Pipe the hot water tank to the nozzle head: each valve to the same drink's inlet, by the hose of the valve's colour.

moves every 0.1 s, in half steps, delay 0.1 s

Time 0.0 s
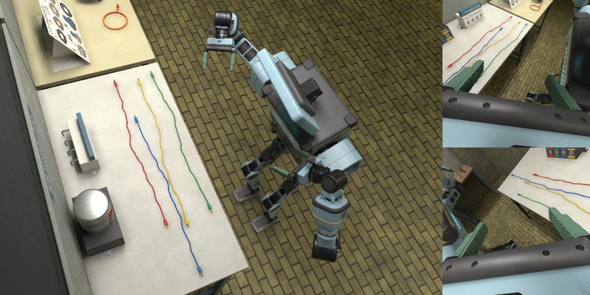C561 R533831525497552414407530521110e558867608 L597828420437550559570505571110e643864346

hold
B502498500
B506494498
B511488496
B516481495
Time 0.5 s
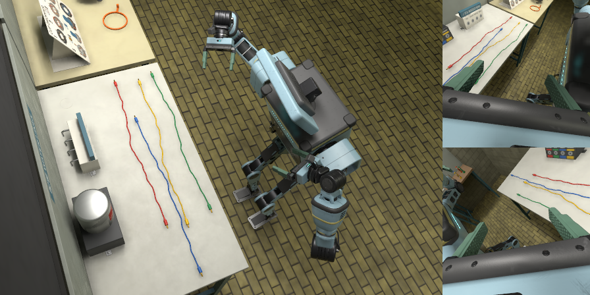C561 R530831527496552414407530522110e555867609 L594828421437550560571505571110e639864347

B521475493
B525471492
B527469491
B529467491
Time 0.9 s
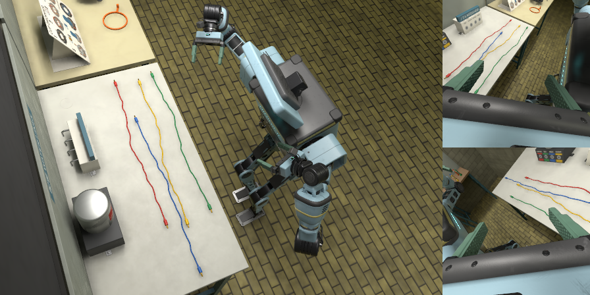C561 R516831535494552414408530524110e543867617 L577828428439550561572505569110e621864353

B530466490
B530466490
B528467491
B526470492
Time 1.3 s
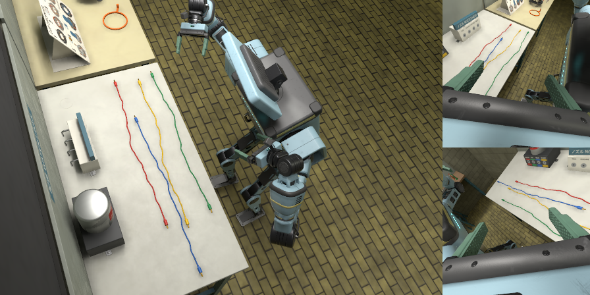C561 R500831545492552415408530527110e532867624 L559828436440550563574505567110e603864359

B523474492
B518479494
B513484496
B509490497
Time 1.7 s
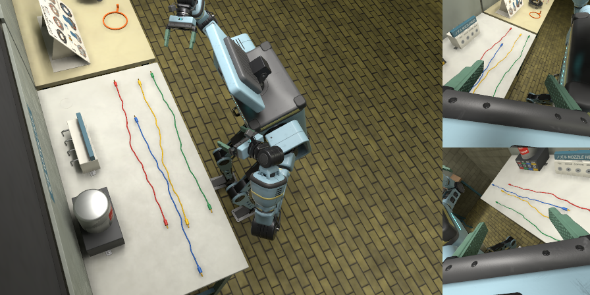C561 R487831553491551415409530528110e519867633 L543828443442550564576505565110e583864366

hold
hold
hold
hold
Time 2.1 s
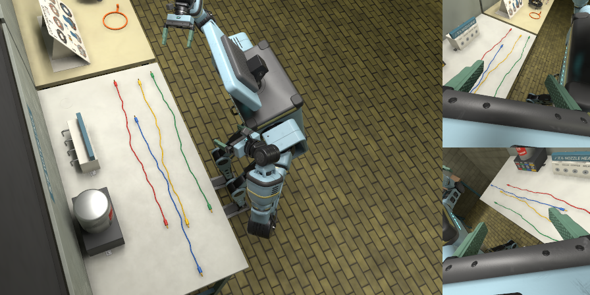C561 R487831554490552415409530529110e518867634 L542828443442550564576505565110e582864366

hold
hold
hold
hold
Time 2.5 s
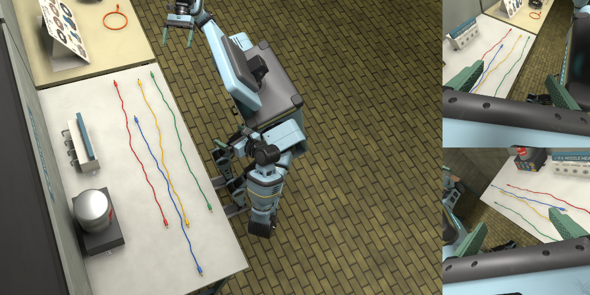C561 R486831554490552415409530529110e518867634 L542828444442550564576505565110e582864366

hold
hold
R493514493502496507500 L493506496496502499500
R485530486502490513494 L487516491493502496495
R477546478504484520500 L480524484488502495500
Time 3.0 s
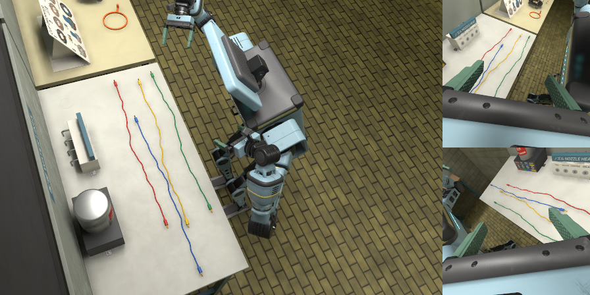C561 R486832553490552415408528528110e518867634 L542828443442551564576505565110e581864366

R468558473507480525492 L472530480484504493492
R465564470507480528500 L468536476480506492500
R465566470505478530496 L465540473478506491496
R466566469505478530500 L464542472478506491500
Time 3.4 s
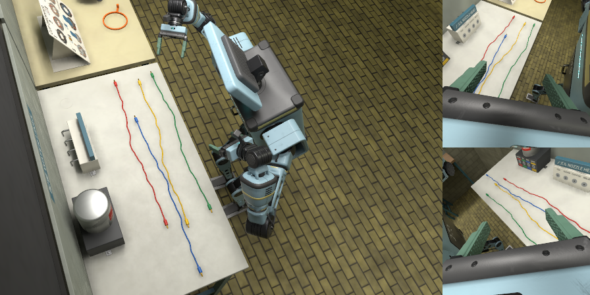C561 R478846547493554416401508513095e518872633 L535836438448563558579509561097e580866367

R465564470507478531496 L464542472478506491496e496496502
R465564470507478531500 L465540470477506489500e504486496
R464564472507480528496 L466540471478506491496e514478491
R465562476507480528500 L468540473478506491500e510478493
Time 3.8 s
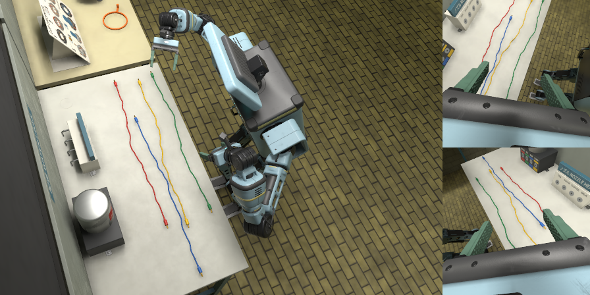C561 R471859541495556417401487497091e518872632 L528844433455574550582512555093e579865367

R465558479507478531495 L468540473478506491496e503476494
R464554480507478531500 L468540473477506492500e497482497
R464554483505478530496 L469540471477504492497e492486500
R464550488505478530500 L471538473478504491500e492480500
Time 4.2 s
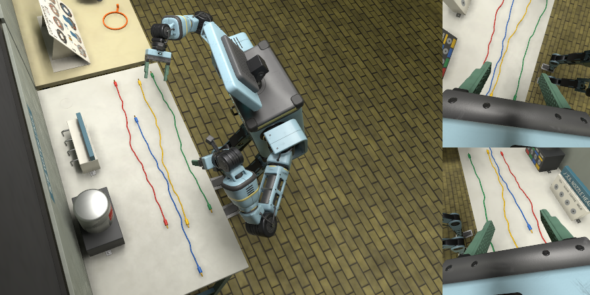C561 R464872536496559419408467480082e515868632 L521853427463584539586515549085e580860366

R464548491507480531496 L471540473477506489496e490478499
R464544494507480531500 L471538473478506491500e489478500
R465544497508478529495 L472538474478506491495e487480502
R465542500508478529500 L474538475478506491500e486478503
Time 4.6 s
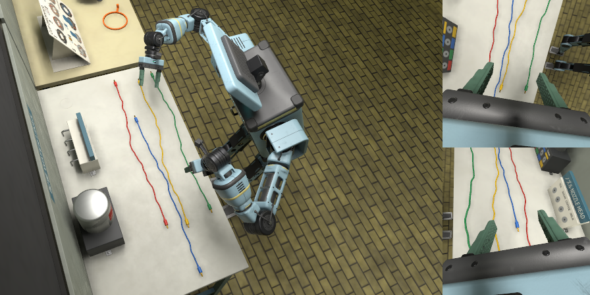C561 R455884533496562422425447462069e509864630 L514863420472593524590516541073e577855366

R465542503509482528496 L474540475478506491496e486478503
R463542507520492519500 L474540475478506491500e485478505
R462540511530504512496 L475538474477506492496e485480505
R462536514534510510500 L474540473477506492500e480484506
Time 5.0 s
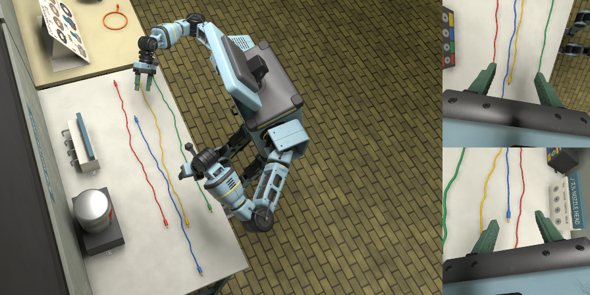C561 R448892534493568427439440449065e506869627 L508871415479597511592516535069e575851367

R462538517536510509496 L472546471478506491495e479486508
R462532520534510510500 L472546471478506491500e478492509
R463530523534510510496 L472544471478506491495e473498511
R463530525536510509500 L475546474478506491500e472492512
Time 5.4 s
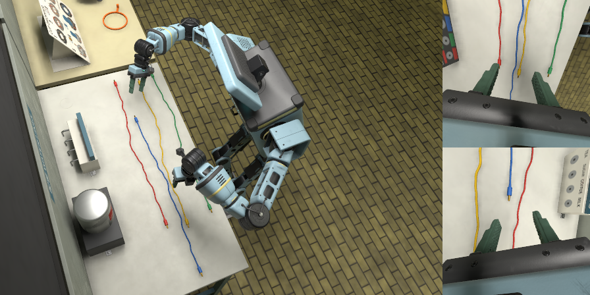C561 R439901538482586451439452437053e499872620 L502882408487599493595514527055e568849369

R463528525536510509495 L475544474477506492495e475488512
R463524528534510510500 L476544473477506492500
R464524530534510510496 L478546474478506491495
R464520532534510510500 L479544475478506491500
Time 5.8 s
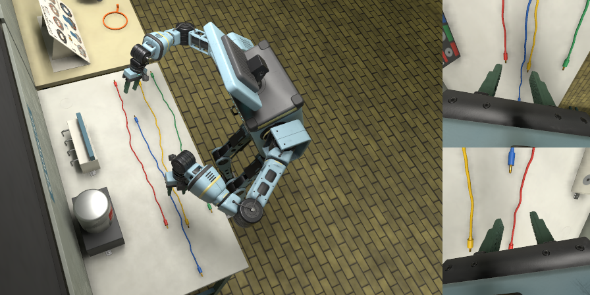C561 R430907544473594477437465431044e493874613 L496892402493597477597511520045e563848372

R463518534536510509496 L479544475478506491495
R464518535536510509500 L481544477478506491500
R464516535534510510496 L481544477478506491495
R465512538534510510500 L481544477477508489500
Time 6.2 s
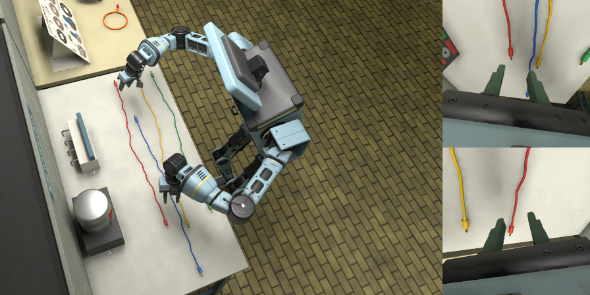C561 R423911551467594502434478428040e489875608 L493901397498593463599507514040e558850375

R466512539536510509496 L482542478478506491497
R465512541534508510500 L485538481480506492500
R467508538533508509500 L488532483483506495500
R476506529526508508500 L492524488487504496500
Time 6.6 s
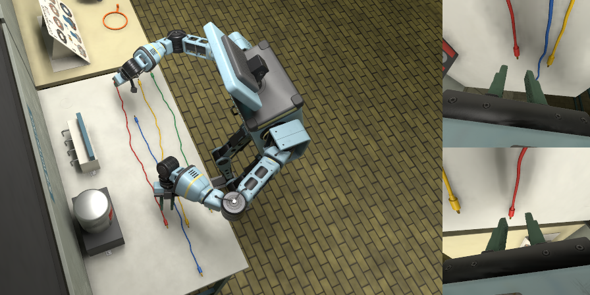C561 R415914561461587532429494429032e485876601 L488911391503585447600501508032e551854380

R484504518517504505500 L494516492491502497500
R492502512509502503500
R497500503503500500497 L499502499499500499497
R500500500500500500500 L500500500500500500497
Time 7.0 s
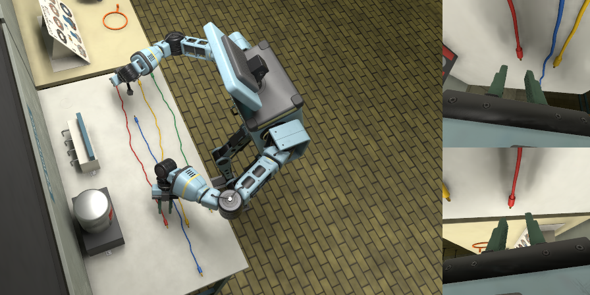C561 R412914565460581543427500431032e484876600 L487914390504582443600500506030e549855382

hold
hold
hold
R497514506e499488507 L501514493
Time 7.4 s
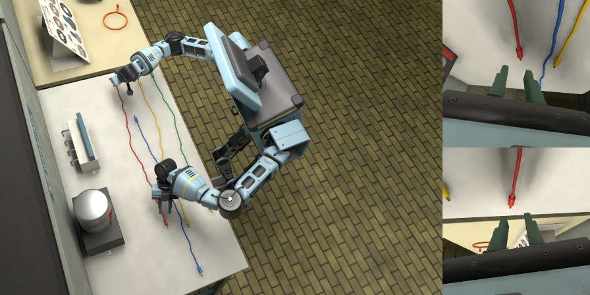C561 R412914564460581542427500431029e484876600 L487914390503582443600500506029e550855382

R495530512e499484510 L504532484
R492542517500502500500 L505546477500502500500
R492546517 L505552477
R495544514 L504546481
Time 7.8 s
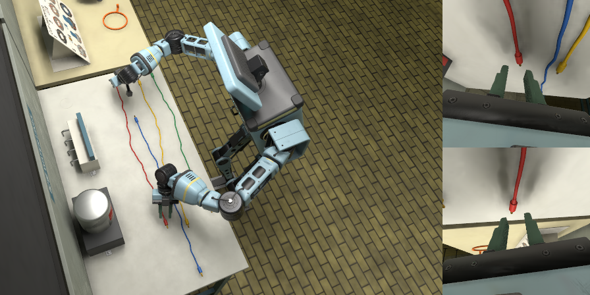C561 R410922568460581543427500432029e484875601 L488923386503582443600500505029e551859381

R497534509 L502536489
R500526503 L500528494
R500522500 L500524500
R499514501 L500514500
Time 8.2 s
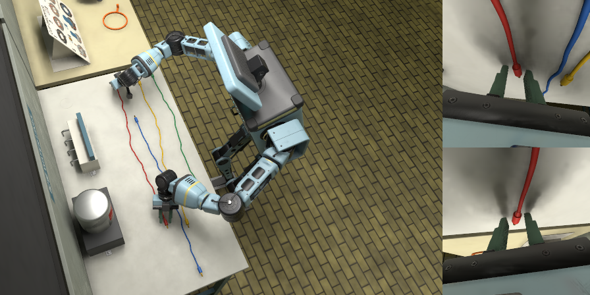C561 R410928569460581543427500432029e485877601 L489929384503582443600500505029e552861381

L500504500
hold
R500502500501500501471 L500500500500500500471
hold
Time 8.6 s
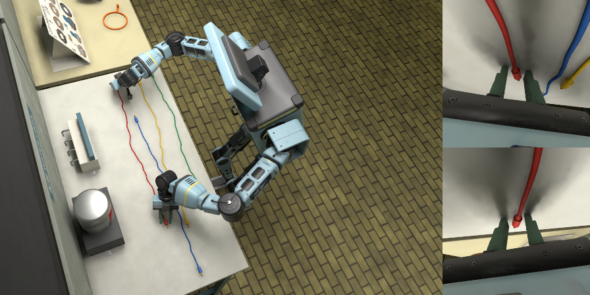C561 R410929569460581543427500432028e485877601 L489930384503582443600500505020e552862381

hold
hold
hold
hold
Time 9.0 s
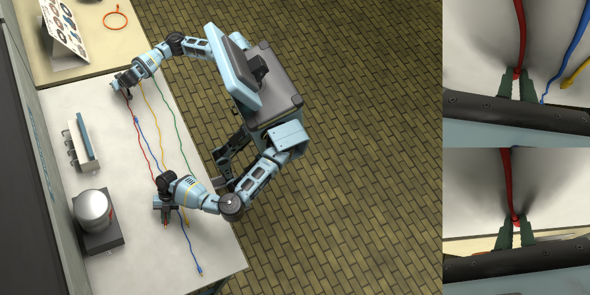C561 R410929569460581543427500432013e485877601 L489930384503582442600500505013e552862381

R505482491 L497482509
R512462481 L495464517500502500500
R514450464499496501500 L486452515500508500500
R515450449500488500500 L478456506500516500500
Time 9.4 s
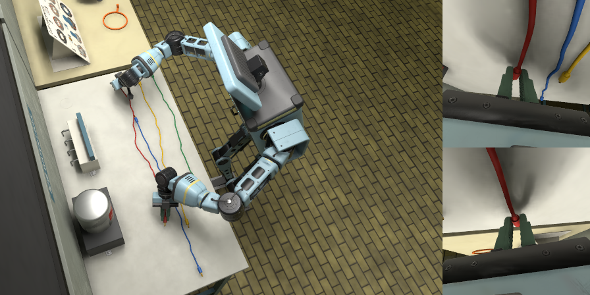C561 R412923565459581542428499431013e484876601 L487924387501582442600500503013e551859381

R508462439500478500500 L475470501500524500500
R501478435500468500500 L479486496500532500500
R499486428500464500500 L480492492500536500500
R499486422500462500500 L478494488500536500500
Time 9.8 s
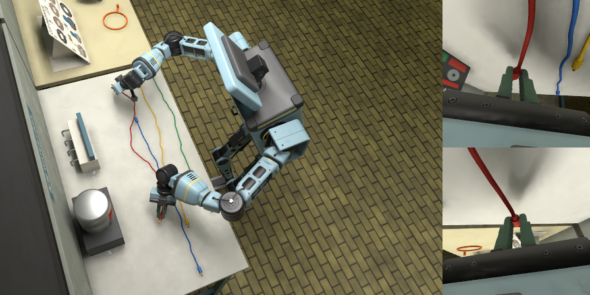C561 R413916550451581533444500417013e482875597 L482919386489582444598500480013e553856379

R496488419500462500500 L474496487499536501500
R497490418500462500500 L473496485499536501500
R499490419500464500500 L471496487500536500500
R499494419500464500500 L473496485500536500500
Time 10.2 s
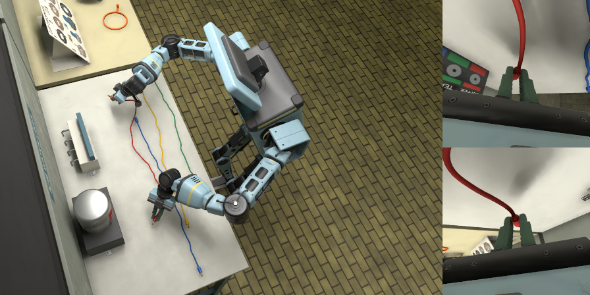C561 R412914532444581518470500405013e479875591 L476918383474582449589500454013e556854376

R497498421499462501500 L473496485500536500500
R499500419499462501500 L473498485500536500500
R501502419500464500500 L473498488500536500500
R500504421500464500500 L474496490500536500500
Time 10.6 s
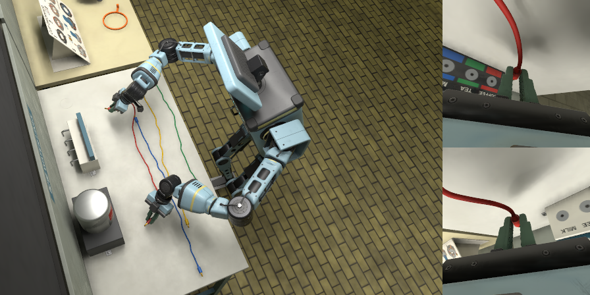C561 R412914517441581503495500400013e477875586 L471918381462582456575499434013e559853375

R499506419500462500500 L478496491500536503500
R500508421500462500500 L480498492500536503500
R500508429499464501500 L481500494500536500500
R498508438499466501500 L479500494500532500500
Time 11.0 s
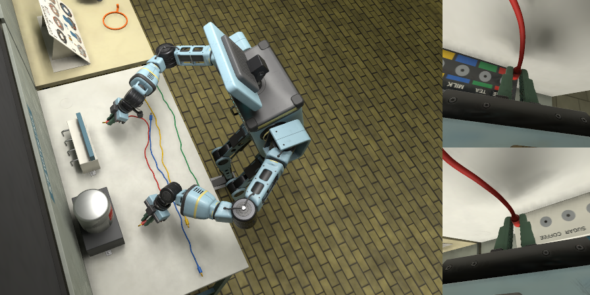C561 R411916497443581484527500404013e475876577 L465917379450582470551500414013e563853372

R488512445500474500500 L468504487500522500500e490496505
R480516451500486500500 L460508479500512500500e476500514
R472520463500494500500 L458514480e468506519
R469518474 L465516484
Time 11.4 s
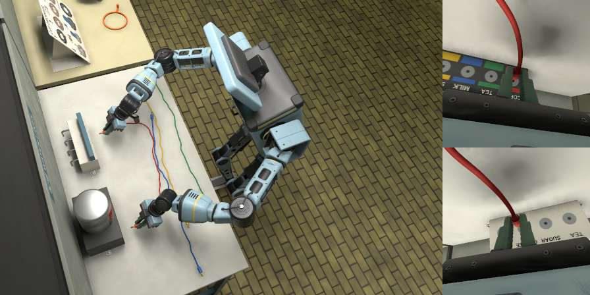C561 R408918487446581477539500408013e474876570 L459919375447582476541500409013e561852373

R481512488 L481510491500500500500
L494502497
hold
R501500501
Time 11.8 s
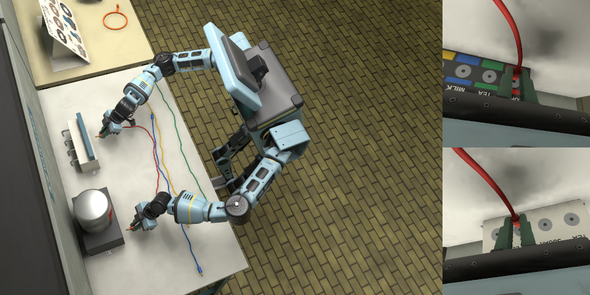C561 R405920485446581476539500408013e473876565 L455920374447582476541500409013e557854376

hold
hold
hold
R494498497 L496502493501502499500
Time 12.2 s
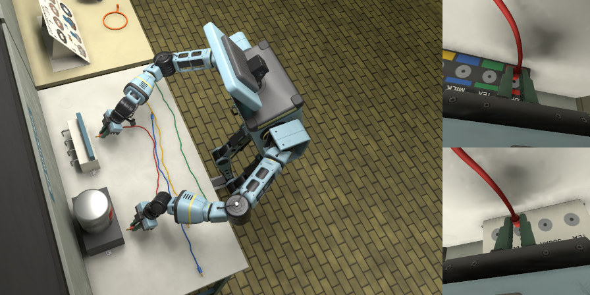C561 R405921485446581476539500408013e473876565 L455921374447582476541500409013e557854376

R486498495 L491504486501502496500
R484498493 L488504489
R488500495 L488502495
R490500496 L488500495
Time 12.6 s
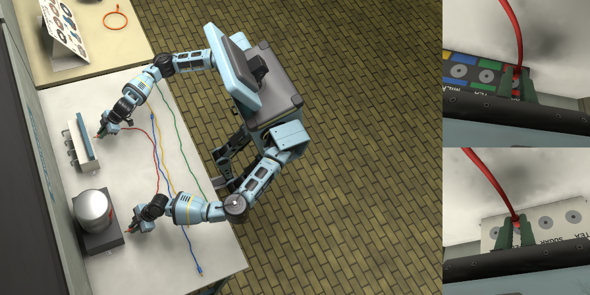C561 R402920484446581477539500408013e473876563 L453921371449583477540500408013e555854378

R488500495 L488500495
R486500492 L486500495
R483500492 L484500493
R481500494 L483500492
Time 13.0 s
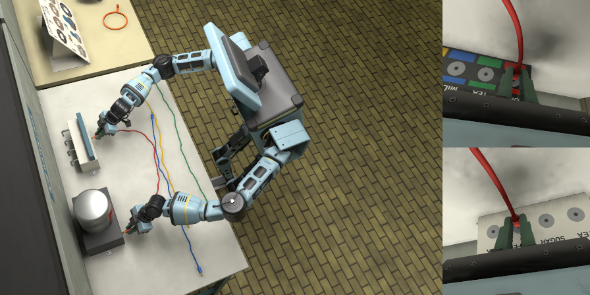C561 R399920483446581476539500408013e473875560 L450921370449583477540499408013e553855379

R478500491 L478500491
R470500488 L471500487
R466502487 L467502486
R463502484 L465502484500500503500
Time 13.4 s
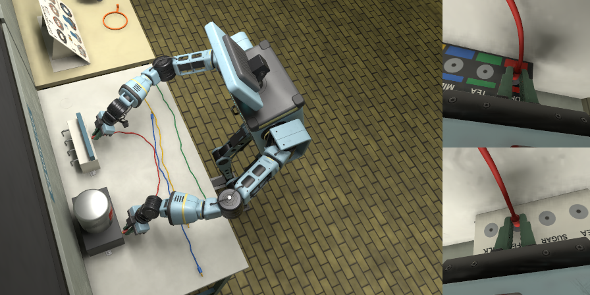C561 R397920482448582477540500408013e473874555 L448921369450584477540499409013e548856383

R457502482 L458502483
R461502486 L463502484
R467502488 L468502487
R480502492 L480502492
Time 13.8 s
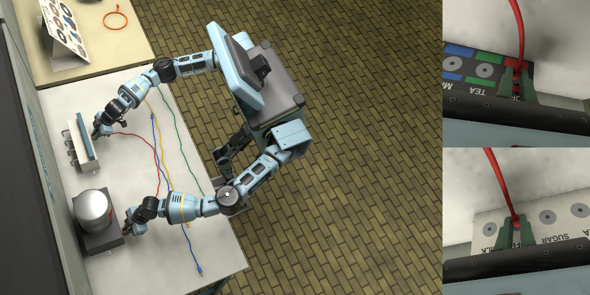C561 R396920481449583478540500408013e473873552 L447921369452585478540499409013e546857385

R493502499 L494502497
R499500501 L500502500
R501500501 L501500501
hold
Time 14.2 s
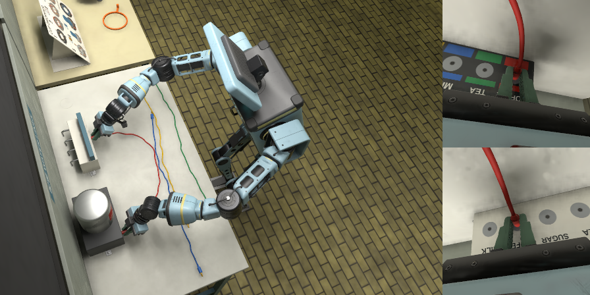C561 R396920481447582477540500408013e472873556 L447921369450583478540500409013e549856382

L500500500
hold
L501500501
hold
R501500501500502500517 L501500501499500501517
hold
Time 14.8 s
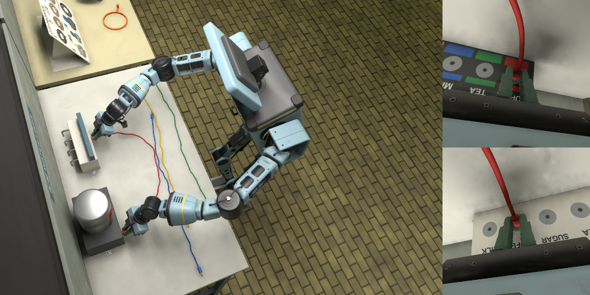C561 R396920481446581477539499408014e472874556 L447921369449583477541500409017e549856382

R501500501500500500500
hold
R501498501 L503498500
R513484507e500504514 L509488503
